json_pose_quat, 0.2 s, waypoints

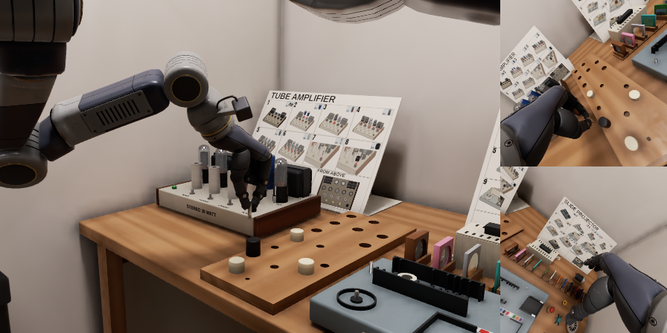R 481 -313 332, 0 0 -100, 100 0 0, 96, tips 15 -12 123, 21 106 124, 4 106 125, -13 107 122, -28 104 102. L 409 172 112, -1 0 -100, -99 12 1, 0, tips 16 -38 124, 17 -55 125, 7 -45 63, -10 -43 56, -22 -42 51. Base. Camera -147 -355 342, 71 67 -22, 69 -73 0
{"right": {"position": [0.481, -0.313, 0.332], "rotation": [0.001, -0.707, -0.707, 0.000], "gripper": 0.096, "thumb": [0.015, -0.012, 0.123], "index": [0.021, 0.106, 0.124], "middle": [0.004, 0.106, 0.125], "ring": [-0.013, 0.107, 0.122], "little": [-0.028, 0.104, 0.102]}, "left": {"position": [0.409, 0.172, 0.112], "rotation": [0.000, 0.662, -0.750, -0.003], "gripper": 0.000, "thumb": [0.016, -0.038, 0.124], "index": [0.017, -0.055, 0.125], "middle": [0.007, -0.045, 0.063], "ring": [-0.010, -0.043, 0.056], "little": [-0.022, -0.042, 0.051]}, "base": [0.000, 0.000, 0.000]}

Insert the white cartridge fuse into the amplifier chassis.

{"left": {"position": [0.462, 0.220, 0.112], "rotation": [0.001, 0.550, -0.835, -0.001], "thumb": [0.017, -0.045, 0.122], "index": [0.018, -0.048, 0.123], "middle": [0.007, -0.044, 0.063], "ring": [-0.010, -0.042, 0.056], "little": [-0.021, -0.041, 0.051]}}
